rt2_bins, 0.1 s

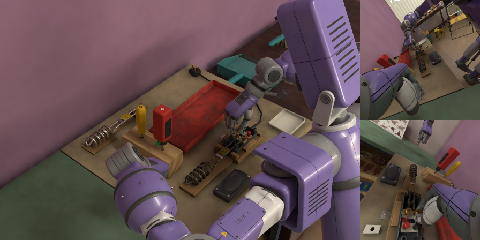R 435 -49 904, -1 0 -100, 21 98 0, 1, tips 16 36 124, 17 60 126, 6 44 72, -10 40 63. L 329 359 982, 0 0 -100, -36 93 0, 0, tips 21 -44 80, 17 -46 124, 6 -44 75, -10 -40 66. Base. Camera -335 856 1926, 58 -50 -64, -64 -77 2

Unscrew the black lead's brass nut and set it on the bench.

0 128 128 128 128 128 169 254 128 128 128 128 128 128 128 128 128 128 128 127 128 128 128 128 128 128 255 128 128 128 128 128 128 128 128 128 128 128 128 128 128 128
